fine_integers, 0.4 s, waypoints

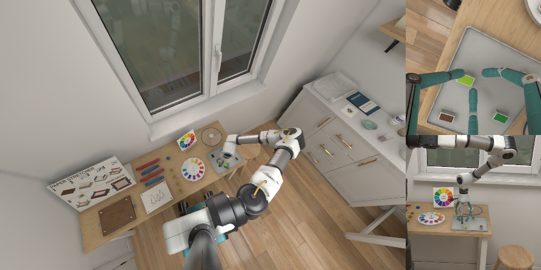R 331 -302 800, 0 0 -100, 100 9 0, 34, tips 0 -23 200, 21 12 200, -21 11 200. Base. Camera 37 -31 1996, 44 -15 -89, -33 -94 0
33135,-30213,80004,21221,23144,59,3406,0,-2322,19989,2052,1154,19957,-2059,1141,19976,0,0,0

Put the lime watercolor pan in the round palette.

32079,-32433,78819,20096,24148,72,3364,0,-2316,19992,2068,1153,19964,-2054,1127,19982,-3,-9,1
